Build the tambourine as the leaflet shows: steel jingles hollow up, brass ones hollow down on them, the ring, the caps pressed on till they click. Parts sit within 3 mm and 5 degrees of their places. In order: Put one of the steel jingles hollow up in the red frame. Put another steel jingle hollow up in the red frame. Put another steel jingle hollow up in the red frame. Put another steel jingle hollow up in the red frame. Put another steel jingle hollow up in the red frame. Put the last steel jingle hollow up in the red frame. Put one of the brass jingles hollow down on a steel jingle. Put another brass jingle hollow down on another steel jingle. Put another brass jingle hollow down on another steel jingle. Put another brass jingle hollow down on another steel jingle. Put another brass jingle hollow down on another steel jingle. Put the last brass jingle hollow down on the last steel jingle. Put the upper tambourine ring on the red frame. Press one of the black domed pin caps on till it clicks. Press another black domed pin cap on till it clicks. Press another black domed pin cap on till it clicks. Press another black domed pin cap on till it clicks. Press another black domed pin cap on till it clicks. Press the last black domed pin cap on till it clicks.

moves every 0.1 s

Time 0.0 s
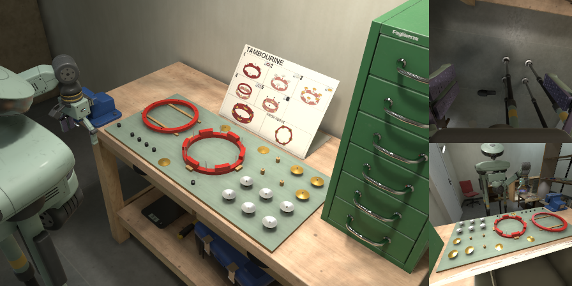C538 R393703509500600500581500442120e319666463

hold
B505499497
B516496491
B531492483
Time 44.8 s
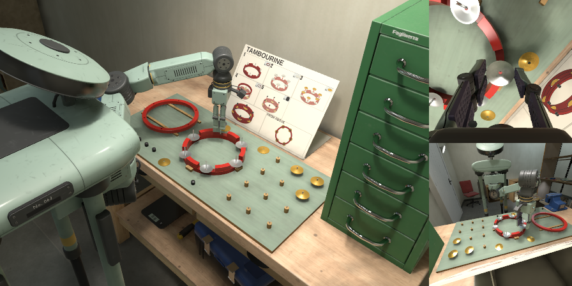C538 R508713550500600500524500597043e422672534

R500512500
R500515500
R500517500
R500515500
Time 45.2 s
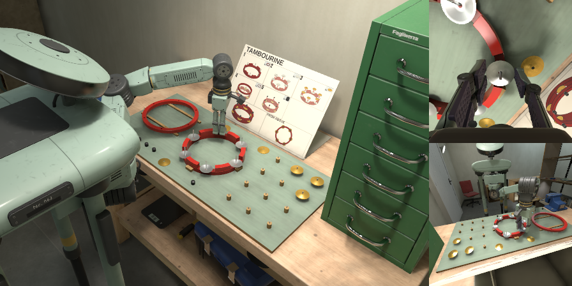C538 R508720550500600500524500597043e421675534

R500512500
R500508500
R500504500
hold
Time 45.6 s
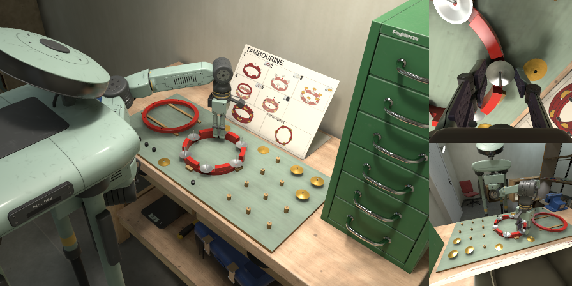C538 R508723550500600500524500597043e420677535

hold
R500500500500500500511
hold
hold
hold
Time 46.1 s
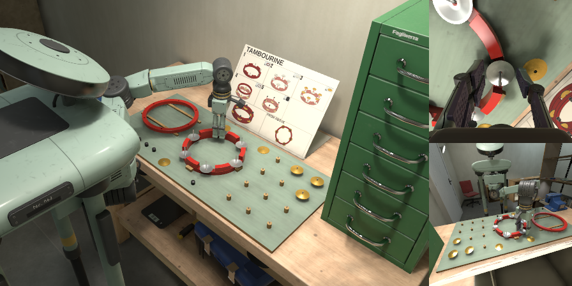C538 R508723550500600500524500597053e420677535

hold
hold
R500499500
R500492500
R501483499
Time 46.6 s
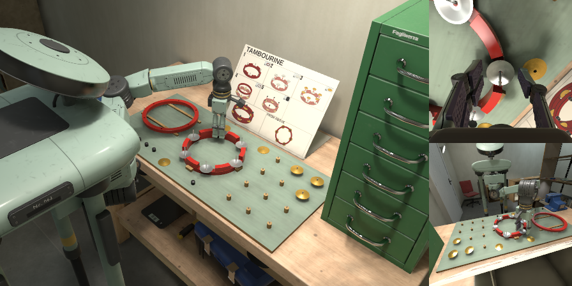C538 R508722550500600500524500597054e420676535

R505477497
R510475495
R519479490
R529485486
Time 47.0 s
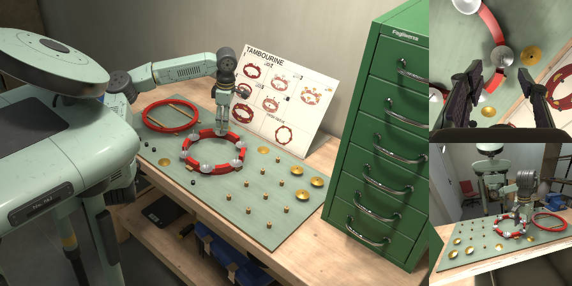C538 R512712548500600500524500597054e426671534

R537492482
R541497480
R543500478
R542503479
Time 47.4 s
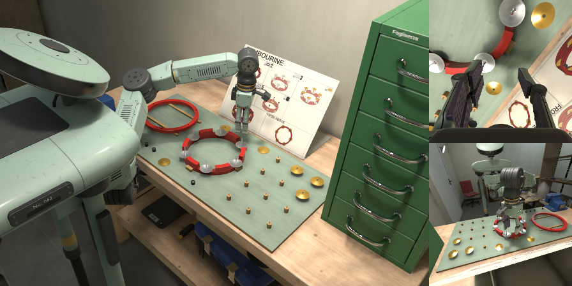C538 R530710539499600500524500597054e443668533

R537507482
R533512483
R525518487
R518523491
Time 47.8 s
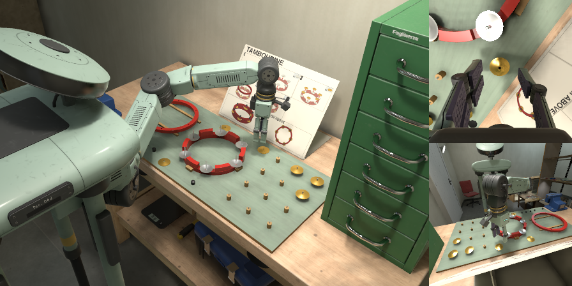C538 R545715532499600500524500597054e456670531

R510521496
R504517498
R501510499
hold
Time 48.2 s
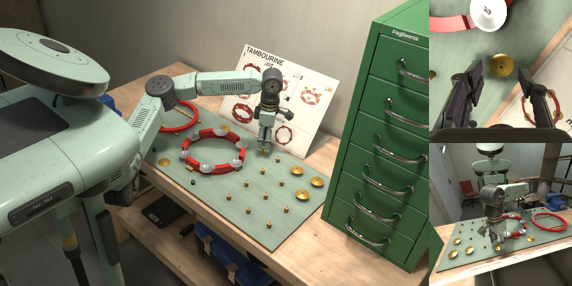C538 R547722531500600500524500597054e458674531

hold
hold
hold
R499506501500498500500
R499512502500497500500
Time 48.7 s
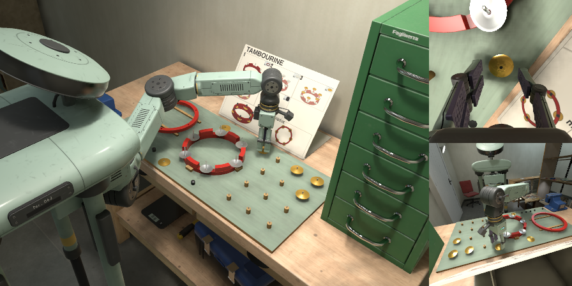C538 R547723531500600500522500597054e458674531

R499512502500497500500
R499510501
R500507500
R500505500
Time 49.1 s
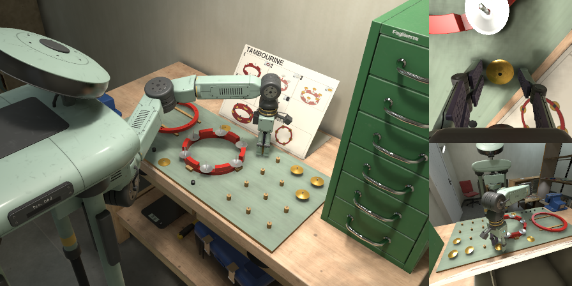C538 R547728532500600500520500598054e457676532

hold
hold
R500502500500500500486
hold
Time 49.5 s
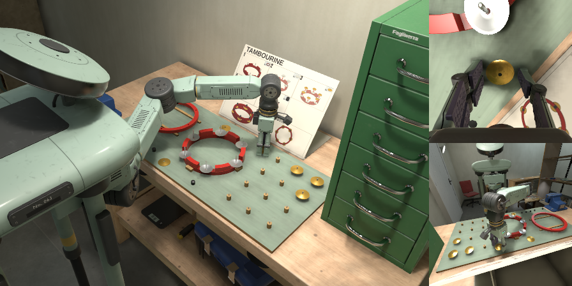C538 R547728531500600500520500598053e457676532

hold
hold
hold
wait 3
R500501501
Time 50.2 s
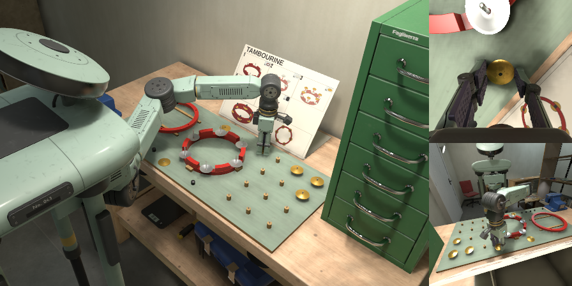C538 R547728531500600500520500598042e457676532

R500499501
R500495500
R500493500
hold
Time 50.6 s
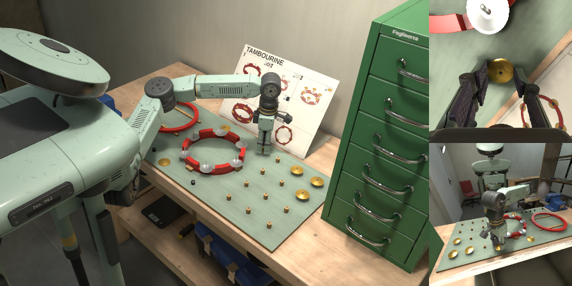C538 R547726532500600500520500598040e457675532

R500498500
R500500500
hold
R500500500500500500514
hold
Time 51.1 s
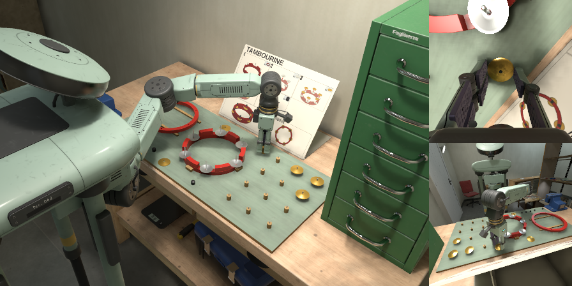C538 R547725531500600500520500598042e457675532

hold
hold
hold
hold
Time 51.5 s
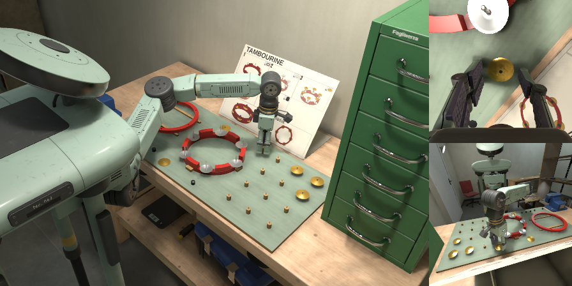C538 R547725531500600500520500598054e457675532

R500499500500508500500
R500498500500516500500
R500498500500519500500
R500498500500519500500
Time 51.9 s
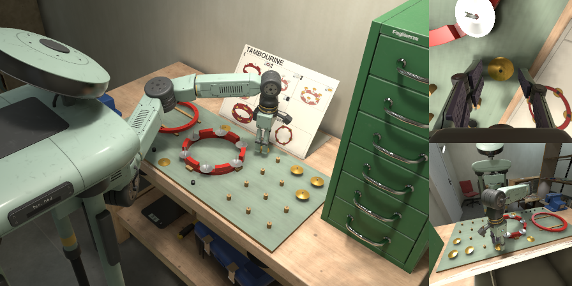C538 R547725531500600500542500591054e457676532

R500498500500518500500
R500498500500518500500
R500499500500519500500
R500500501500518500500
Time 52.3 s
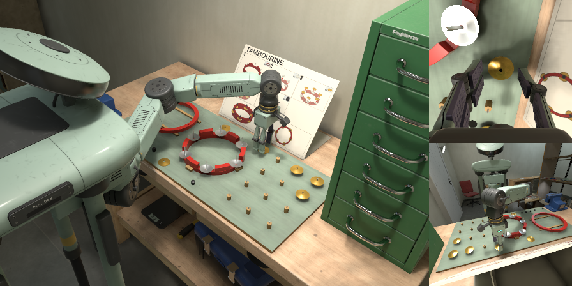C538 R547724531500600500566500575054e457676532

R500501501500518500500
R500502500500519500500
R500502500500519500500
R500502500500518500500
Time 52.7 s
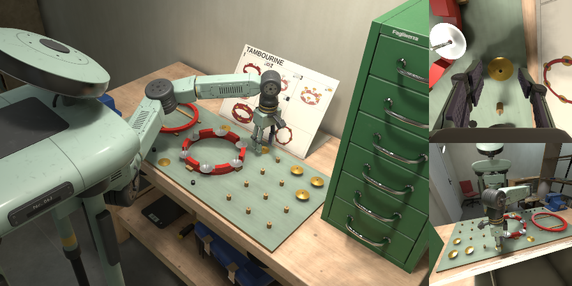C538 R547725532500600500584500554054e458678532

R500501500500518500500
R500501500500519500500
R500502500500519500500
R500502500500519500500
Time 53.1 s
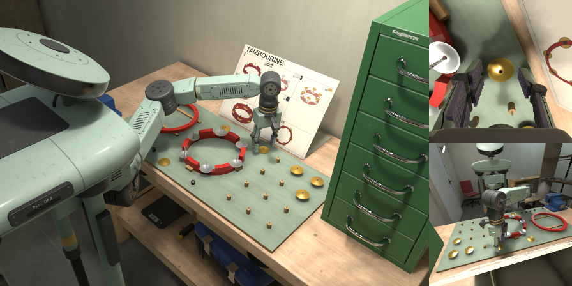C538 R547725532500600500596500527054e458679533

R500502500500518500500
R500502500500518500500
R500502500500518500500
R500502500500518500500
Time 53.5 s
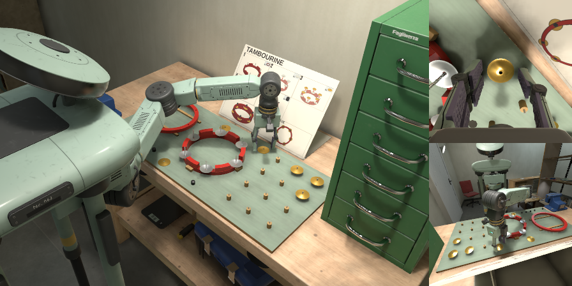C538 R547726532500600500600500499054e458680533

R500503500500517500500
R500503500501515500500
R500504500501509500500
R500505500
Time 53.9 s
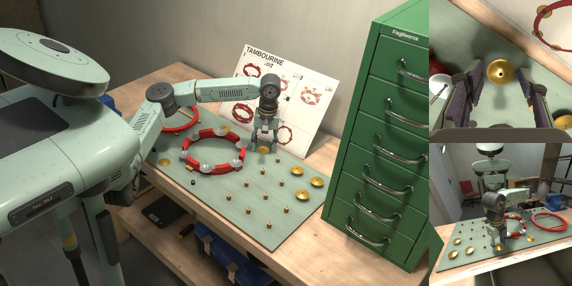C538 R547728532500600500598500481054e458681533

hold
hold
R500502500500500500486
hold
hold
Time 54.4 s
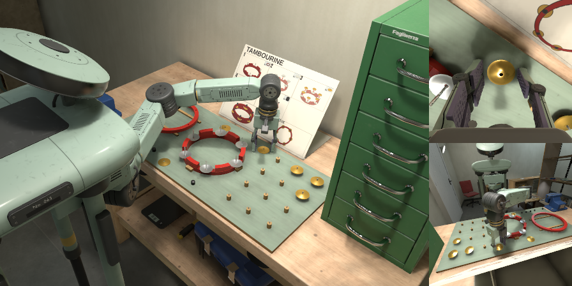C538 R547728532500600500598500481049e458682533

hold
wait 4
R501501500
R501499500
R501496500
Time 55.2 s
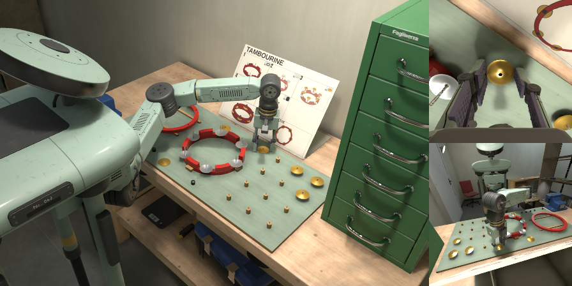C538 R547727532500600500598500481042e458681533

R500493499
R500494500
hold
hold
hold
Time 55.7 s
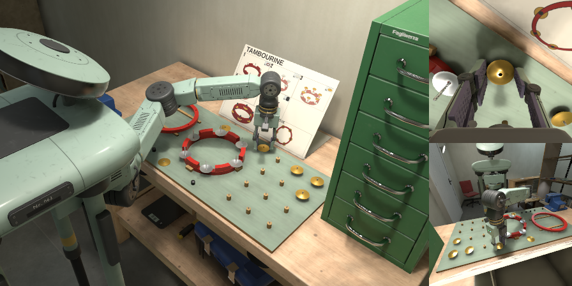C538 R547725532500600500598500481042e458680533

R499492500500496500500
R498483500500491500500
R496479502500487500500
R493479504499484500500
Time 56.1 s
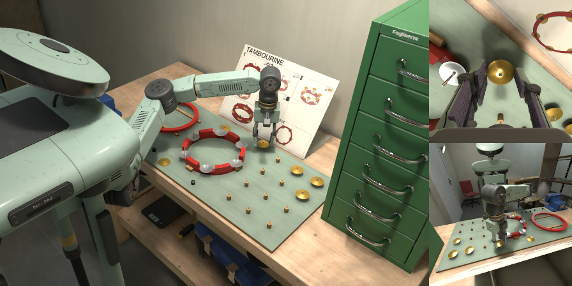C538 R546719532500600501600500493042e457677532

R489483506499483500500
R486486506500482500500
R485488507500482500500
R484491508500482500500
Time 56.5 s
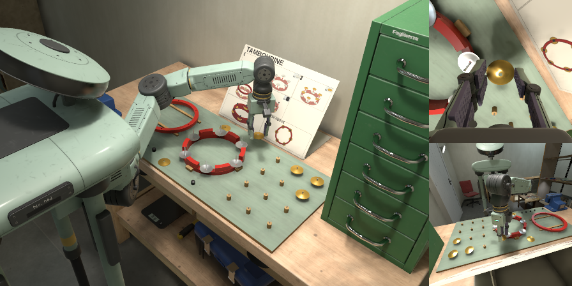C538 R540713535501600500598499520042e452673533

R484494508500483500500
R484495508500483501500
R484497508500482501500
R483498508500482500500
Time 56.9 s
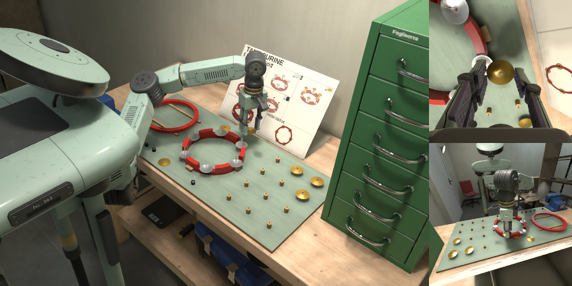C538 R533710538500600500589500546042e445671533

R483499508500483500500
R483499508500483500500
R484499508500483500500
R484500508499483500500
